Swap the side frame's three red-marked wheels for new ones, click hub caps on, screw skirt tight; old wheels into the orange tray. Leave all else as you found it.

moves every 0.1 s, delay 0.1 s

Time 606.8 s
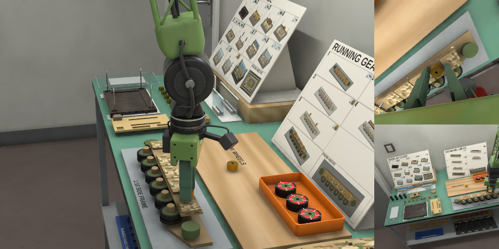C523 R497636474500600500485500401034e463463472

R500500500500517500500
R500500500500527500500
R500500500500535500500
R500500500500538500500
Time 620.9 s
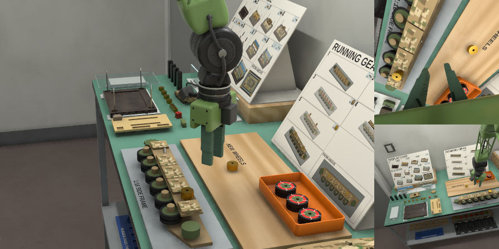C523 R512630500500600500547500588034e461463492

R512500521501483500500
R512500521501483500500
R512501522500483500500
R512502522500483499500
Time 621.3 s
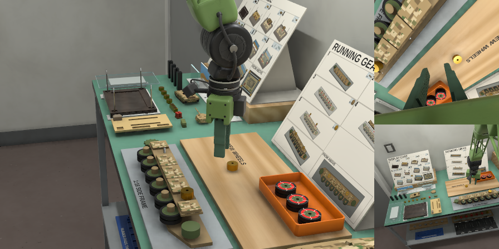C523 R517630510499600500522500598034e462466498

R512505521500483499500
R510509519500483500500
R510514517500483500500
R508517512500484500500
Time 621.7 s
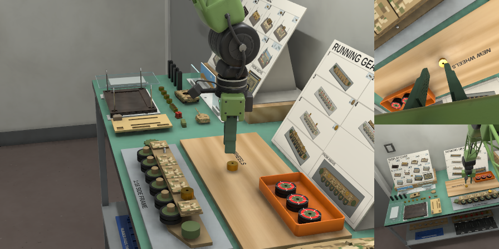C523 R521633518500600500499500600034e462471502

R504519508500485500500
R502516505500488500500
R501510502500493500500
R500505500501496499500
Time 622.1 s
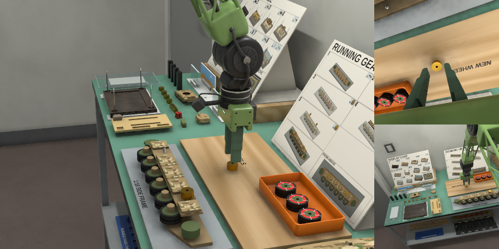C523 R523641521499600500478500597034e465479506

hold
R500501500500500500500
hold
R500500500
